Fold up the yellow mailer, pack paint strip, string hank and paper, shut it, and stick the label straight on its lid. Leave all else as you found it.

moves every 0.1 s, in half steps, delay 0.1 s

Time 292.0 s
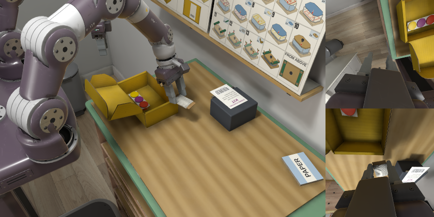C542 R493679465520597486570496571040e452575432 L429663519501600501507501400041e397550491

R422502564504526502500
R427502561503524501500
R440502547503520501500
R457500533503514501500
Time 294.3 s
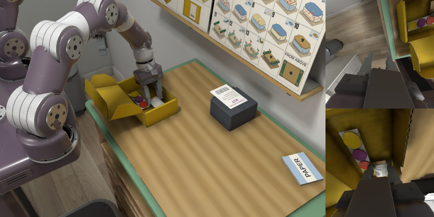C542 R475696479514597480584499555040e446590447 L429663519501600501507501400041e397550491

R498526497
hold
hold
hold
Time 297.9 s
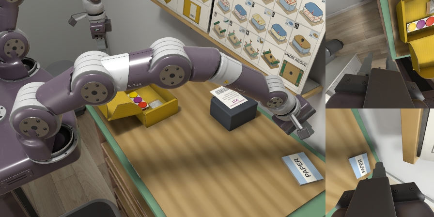C542 R594674407564576515572435525000e494603391 L429663519501600501507501400041e397550491

R551566468511504481500
R522586486511504481500
R505578497509504484500
R498556501507502488500
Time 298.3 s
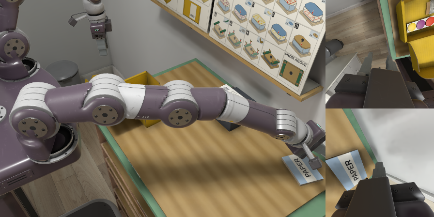C542 R602689403571568518565426519000e496622388 L429663519501600501507501400041e397550491

R497530502
hold
R497498499
hold
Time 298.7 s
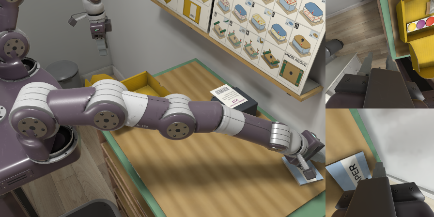C542 R602695403574565519562424517000e494632387 L429663519501600501507501400041e397550491

R497498499
R498508501
R496518501
R493524500
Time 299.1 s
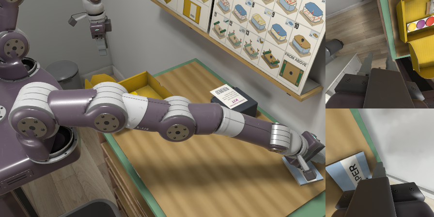C542 R602697403574565519563424517000e494635387 L429663519501600501507501400041e397550491

R492518498500500500500
R485512496499500503500
R477502494497500507500
R464498493496500512500
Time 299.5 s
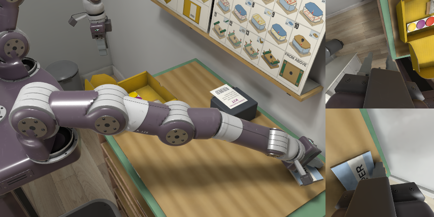C542 R600700402573566519564425517000e494636387 L429663519501600501507501400041e397550491

R453498491497500517500
R448498487496500519500
R444498485494500521500
R441500484494500523500
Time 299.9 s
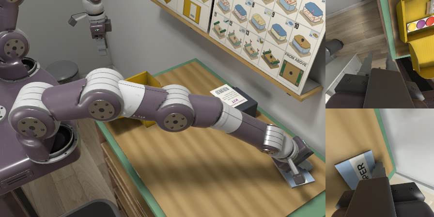C542 R591700400564575517572434520000e493624387 L429663519501600501507501400041e397550491

R440500485494500523500
R438500483494500523500
R437502485494500523500
R434502484494498523500
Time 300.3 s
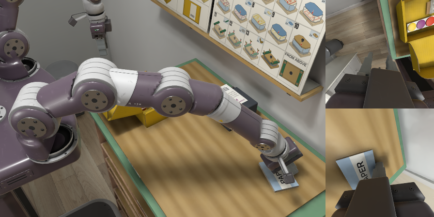C542 R578700396551585513582447522000e493611386 L429663519501600501507501400041e397550491

R434502484494498523500
R436502483494500521500
R437500485494500521500
R442498486495500518500
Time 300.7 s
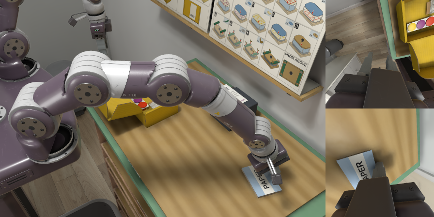C542 R564701393536593509590463525000e490601385 L429663519501600501507501400041e397550491

R449498488497500517500
R477486494498500511500
R503472501
R515466504
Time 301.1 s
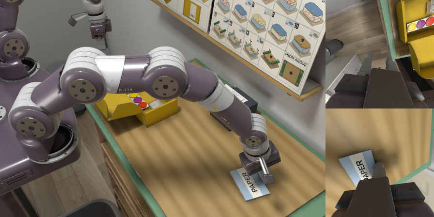C542 R558699391528596508592471525000e490598385 L429663519501600501507501400041e397550491

R512468504
R507480503
hold
hold
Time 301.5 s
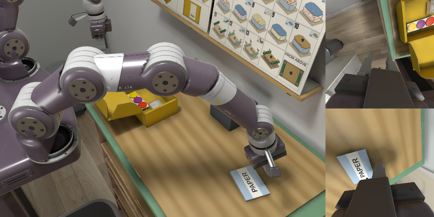C542 R560694392528596508592471525000e489595385 L429663519501600501507501400041e397550491

hold
hold
hold
R497496502
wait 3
R497476499498500501500
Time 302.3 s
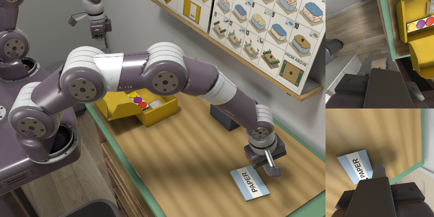C542 R560694392528596508592471525000e489595385 L429663519501600501507501400041e397550491

R496452501498500504510
R489434498497500507509
R479434494498498511531
R473452492497498514500
